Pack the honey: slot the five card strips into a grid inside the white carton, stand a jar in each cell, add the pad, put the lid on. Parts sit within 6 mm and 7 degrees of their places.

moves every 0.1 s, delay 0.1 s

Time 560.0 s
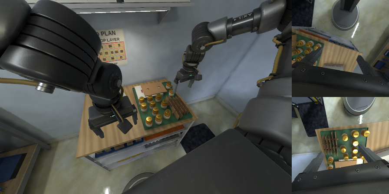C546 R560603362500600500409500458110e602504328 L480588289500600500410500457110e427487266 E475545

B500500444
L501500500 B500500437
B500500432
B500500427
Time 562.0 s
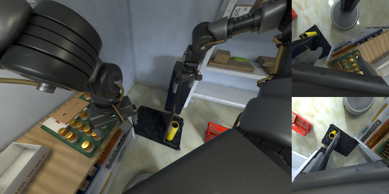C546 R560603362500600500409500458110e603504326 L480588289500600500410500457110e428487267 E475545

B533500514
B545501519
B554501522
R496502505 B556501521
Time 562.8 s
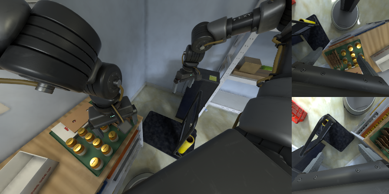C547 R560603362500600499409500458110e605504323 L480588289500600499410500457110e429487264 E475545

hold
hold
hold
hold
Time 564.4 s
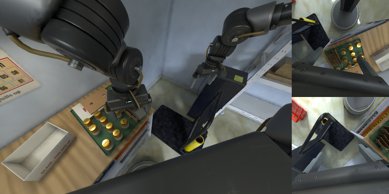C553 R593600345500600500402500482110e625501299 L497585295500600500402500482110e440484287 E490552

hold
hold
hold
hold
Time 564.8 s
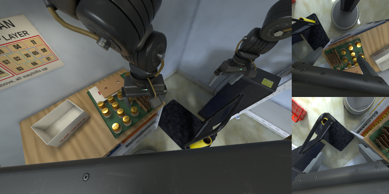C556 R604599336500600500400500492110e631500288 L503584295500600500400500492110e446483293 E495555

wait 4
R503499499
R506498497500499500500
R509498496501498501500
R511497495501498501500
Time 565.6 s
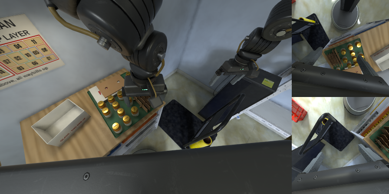C556 R605599335500600500400500491110e634501285 L503584295500600500400500492110e446483293 E495555

R514497493501498501500e509499486
R517497491501497501500e511499482
R518498490502496502500e513502480
R519499488502496502500e515504478
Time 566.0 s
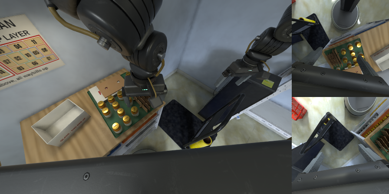C556 R612598332498600502401498487110e638501278 L503584295500600500400500492110e446483293 E495555

R520500486501495503500e516506476
R519502484501494504500e517509475
R517504483502493504500e518512474
R515507481502492505500e519514472
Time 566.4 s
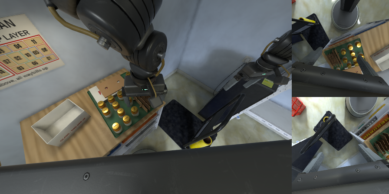C556 R619598327493600504402494480110e644503270 L503584295500600500400500492110e446483293 E495555

R512510481502490506500e519518473
R508512481503489507500e519522473
R503515482504487508500
R497518483504485509500
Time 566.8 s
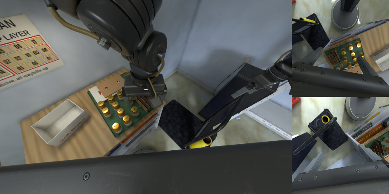C556 R625603318481598507408485463110e654515255 L503584295500600500400500492110e446483293 E495555

R491521484504484509500e515533482
R485522486505482510500e514538486
R479522489507480510500e512540490
R473522492508478511500e510540495
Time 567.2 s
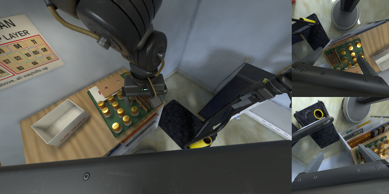C556 R621610312467594507421477443110e659526250 L503584295500600500400500492110e446483293 E495555

R467521494509476511500e508541500
R462519496510473512500e505542507
R457517498511472511500e502542514
R454514500512471511500
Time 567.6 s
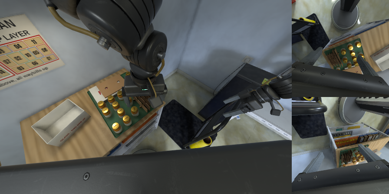C556 R605620309448585503456476413110e663548251 L503584295500600500400500492110e446483293 E495555

R452510501514469511500e497535524
R452508501515469510500e494529528
R454505502515470508500e491524532
R457503502515470506500e489517537
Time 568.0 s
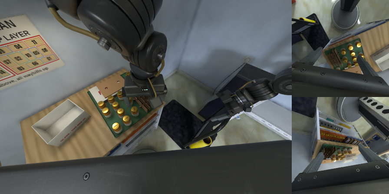C556 R587625309437578495496490401110e661559260 L503584295500600500400500492110e446483293 E495555

R461502503515471504500e486512540
R465500505515473503500e485505539
R469501505514474501500e483498540
R475500506514476498500e482494539
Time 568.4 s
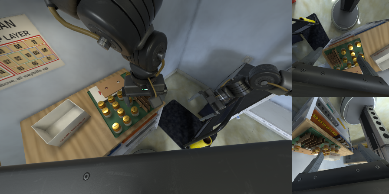C556 R570626311436575484539513409110e655564276 L503584295500600500400500492110e446483293 E495555

R480500508514477497500e481490537
R485500508513477496500e481483533
R490499509513479494500e481478532
R494497510513480493500e481475528
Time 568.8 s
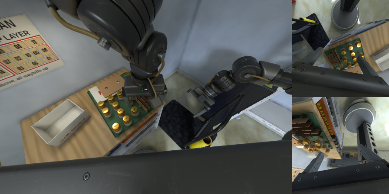C556 R561626314448583478572528436110e645557295 L503584295500600500400500492110e446483293 E495555

R497496511512480492500e480473527
R502497511511482492500e480472521
R505495513511483491500e482469518
R508494513511484491500e480468515
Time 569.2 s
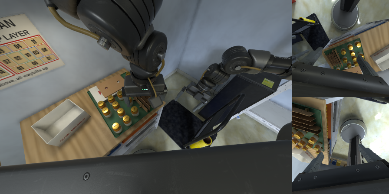C556 R561625319464591481589528464110e637545304 L503584295500600500400500492110e446483293 E495555

R510493513510485490500e481469513
R511492513509487490500e483470510
R512491513508488491500e485471506
R513491512507489491500e487473504
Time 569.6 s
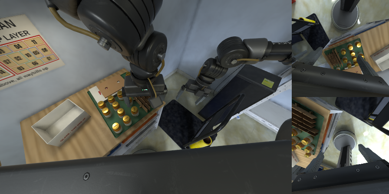C556 R564622324479597488597519485110e632535308 L503584295500600500400500492110e446483293 E495555

R513491511506491492500e486476503
R512491510505492493500e490479501
R511491509505494493500e489481501
R509492507504495494500e491484500
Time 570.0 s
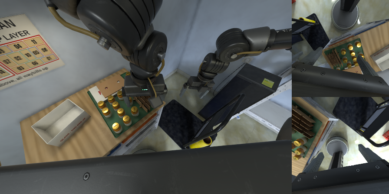C556 R570618330493600495600507502110e626523309 L503584295500600500400500492110e446483293 E495555

R507494506503496495500e493487500
R506495504502497497500e495490499
R504496503502498498500e498494499
hold
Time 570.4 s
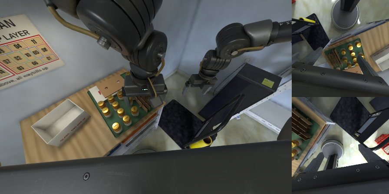C556 R573615332499600499600501507110e624519309 L503584295500600500400500492110e446483293 E495555

hold
R500500500
hold
hold
L499503503500495500460
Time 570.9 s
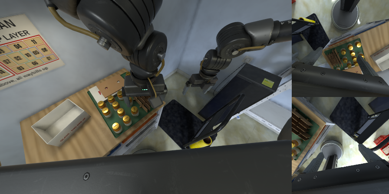C556 R574615332500600500600500508110e624518309 L503584295500600500400500492110e446483293 E495555

L498507506500489500460
L497511510500483500460
L497513513500479500460
L496516515500475500460
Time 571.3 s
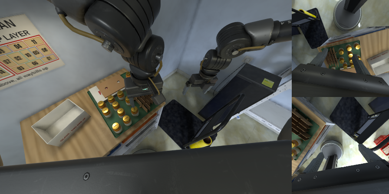C556 R574615332500600500600500508110e624518309 L502588299500600500405500469063e446487297 E495555

L495517515500473500460
L495517516500472500467
L495517516500472500500e500513511
L496517516501472500500
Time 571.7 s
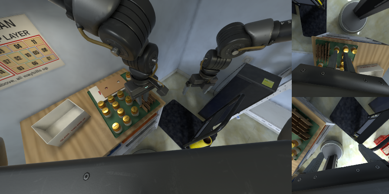C556 R574615332500600500600500508110e624518309 L500595305500600499422499437015e446492301 E495555

L496517516501473500500
L496518516500473500500
L496517516500472500500
L495517516500472500500
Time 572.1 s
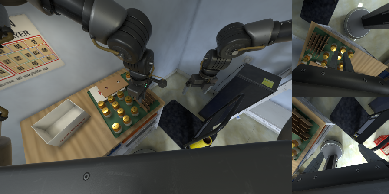C556 R574615332500600500600500508110e624518309 L499603312500600499454499411015e445499306 E495555

L495517516501472500500
L495518516501472500500
L496518516500473500500
L496517516500472500500
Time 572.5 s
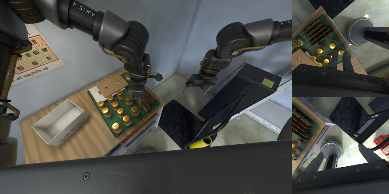C556 R574615332500600500600500508110e624518309 L497610319500600500495500400015e444506311 E495555

L495517516501472500500e498515507
L495518516501472500500
L496517516500473500500
L496517517500472500500
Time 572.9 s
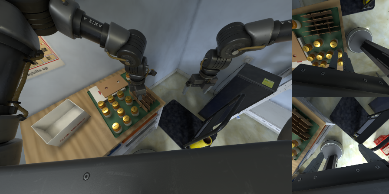C556 R574615332500600500600500508110e624518309 L495618327500600499541500409015e443516316 E495555

L495517516500472500500
L495517516501473500500
L496517516501473500500
L496517516500472500500
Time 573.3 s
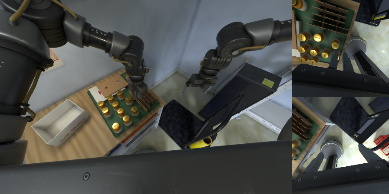C556 R574615332500600500600500508110e624518309 L493625333500600500571500429015e442523318 E495555

L496517516500472500500
L496518516501472500500
L495517516501473500500
L495517516500473500500e500516503
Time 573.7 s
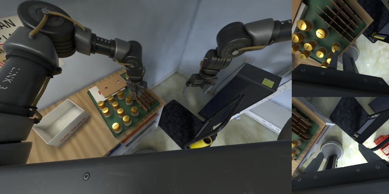C556 R574615332500600500600500508110e624518309 L491633341500600500595500469015e441534321 E495555

L496518516500472500500
L496518516501472500500
L496517516501472500500
L495517516500472500500
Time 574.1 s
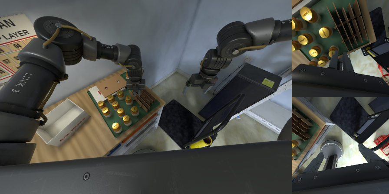C556 R574615332500600500600500508110e624518309 L489640347500600500600500505015e441539322 E495555

L495518516500472500500
L496518516500473500500
L496520515500474500500
L496527513501477500500
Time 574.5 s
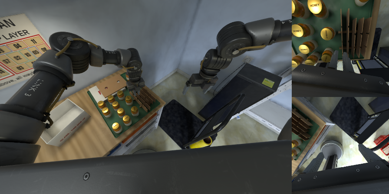C556 R574615332500600500600500508110e624518309 L487649355500600499587500549015e443551323 E495555

L497533510501482500500
L499530506501490500500
L500521502500496500500
L499511500
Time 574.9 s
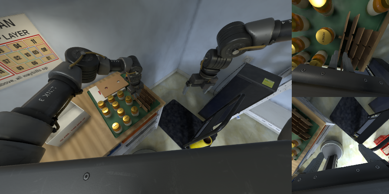C556 R574615332500600500600500508110e624518308 L487660358500600500577500564015e445560323 E495555

hold
L500500500
hold
hold
L500506500
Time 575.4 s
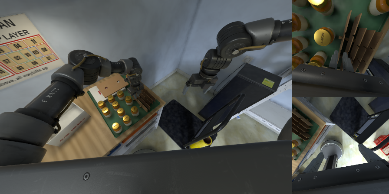C556 R574615332500600500600500508110e624518309 L486662358500600500577500564015e446563323 E495555

L501513500
L501521499
L502524499
L501522500501500500500
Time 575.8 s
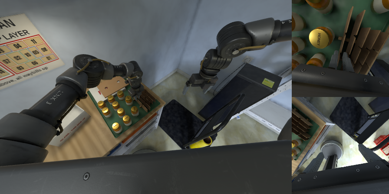C556 R574615332500600500600500508110e624518309 L487670358500600499577500564015e449569321 E495555

L501516500
L501508499
L500502499
hold
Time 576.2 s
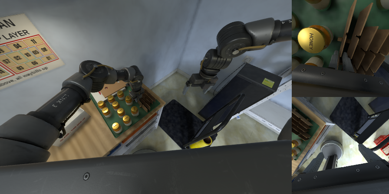C556 R574615332500600500600500508110e624518309 L487674358500600500577500564015e450572321 E495555

L500500500500500500485
hold
hold
hold
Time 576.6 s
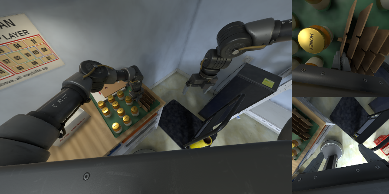C556 R574615332500600500600500508110e624518309 L487674358500600500577500564002e450572321 E495555

hold
hold
L500491500
L500481500
L500467500e492471505
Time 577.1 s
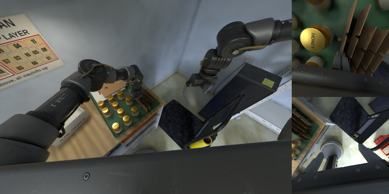C556 R574615332500600500600500508110e624518309 L487671358500600500577500564002e449569321 E495555

L499456499e489463506
L496450499500499500500e485463506
L491453497499497500500
L478463493499493500500
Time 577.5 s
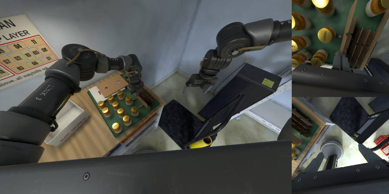C556 R574615332500600500600500508110e623518309 L485651357500600501576499565002e442554323 E495555

L465476489499488500500
L454489486499484500500
L447496485500482500500
L445500484500481500500
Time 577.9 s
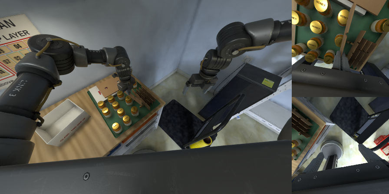C556 R574615332500600500600500508110e624518309 L470645353500600500562500578002e427550323 E495555

L446501484499481500500e449499486
L447501484499482500500
L448501484500482500500
L446501483500481500500
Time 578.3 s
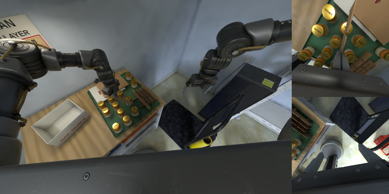C556 R574615332499600500600500508110e623518309 L444645345500600501535499594002e398550314 E495555

L446501484499481500500
L447501484499482500500e459497474
L447501484500482500500e460497471
L447500484500481501500
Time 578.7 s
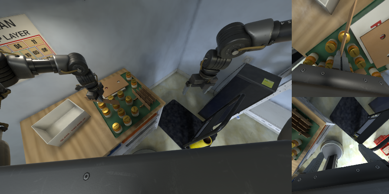C556 R574615332500600500600500508110e624519309 L421646338500600500508500600002e380550302 E495555

L447501483500481501500
L446501484500482500500
L445501484500482500500
L447500484500482500500
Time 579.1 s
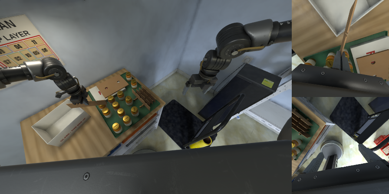C556 R574615332500600500600500508110e624519309 L398647331500600500480500598002e365552287 E495555

L447500484500481500500
Re500500499 L447500484500481500500e479499467
L447501484500482501500e483498470
L447501484500482501500
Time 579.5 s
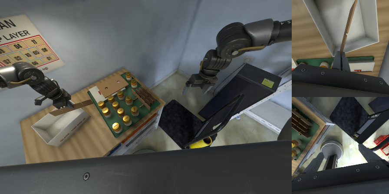C556 R574615332500600500600500508110e624518309 L378646325500600500457500590002e357551276 E495555

L448500485500482500500
L452501486500483500500
L460501487500486500500
L469500490500489501500
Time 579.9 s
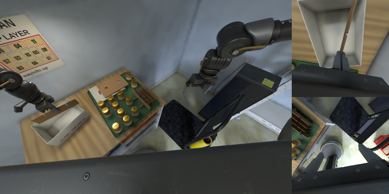C556 R574615332500600500600500508110e624518309 L357647319500600500435500576002e352552265 E495555

L480500494500493501500
L490500497500496500500
hold
hold
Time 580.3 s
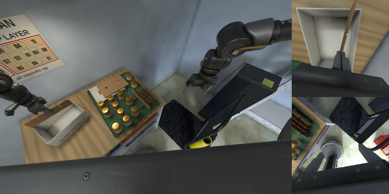C556 R574615332500600500600500508110e624518309 L349647316500600500428500570002e350553261 E495555

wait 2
L500506500
L501512499
L502517498499499501500
L502520498500497501500
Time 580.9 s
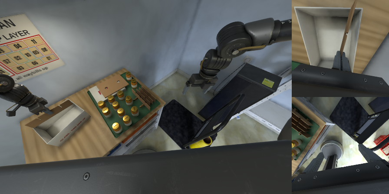C556 R574615332500600500600500508110e624518309 L350650316500600500428500570002e350554262 E495555

L501522498500494500500e502508505
L500523499500492500500e503508507
L500524500500490500500e504508509
L500524500501490500500e503511505
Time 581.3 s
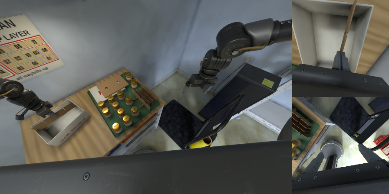C556 R574615332500600500600500508110e624518309 L350660316499600499422500563002e352558265 E495555

L500524500501492500500
L500524500500494500500
L500520500
L501517500
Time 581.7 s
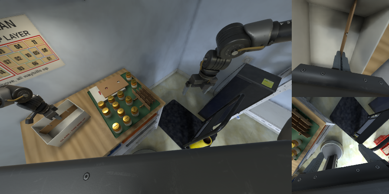C556 R574615332500600500600500508110e624518309 L350670316500600499416500554002e353563267 E495555

L500512500
L500508500
L500504500
hold
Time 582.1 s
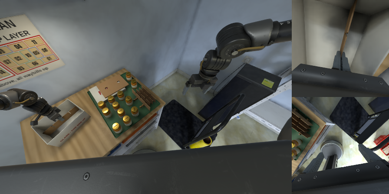C556 R574615332500600500600500508110e624518309 L350676315500600499416500554002e354566269 E495555

hold
L500499500500500500514
hold
hold
hold
